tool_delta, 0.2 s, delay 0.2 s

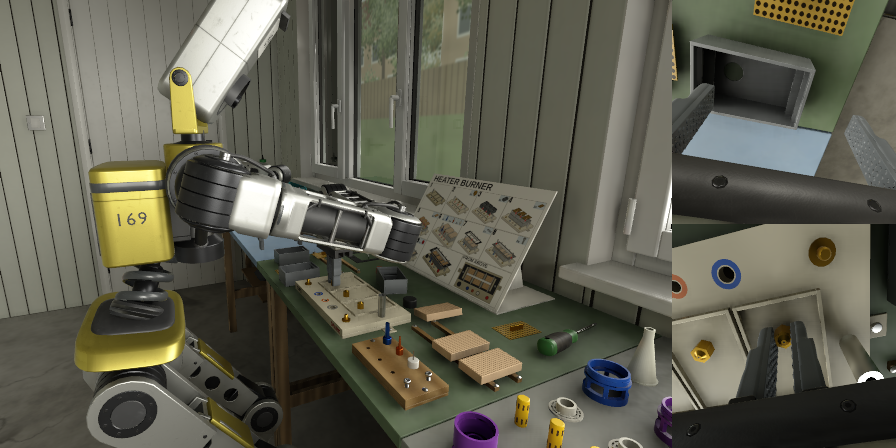R -7 362 913, 0 100 0, -43 0 90, 13. L -171 336 1150, 0 100 0, -91 0 -41, 110. Base. Camera 398, 0 23 97, 100 1 0

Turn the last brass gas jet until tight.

R500500501500500609496 L500500500 B500500500
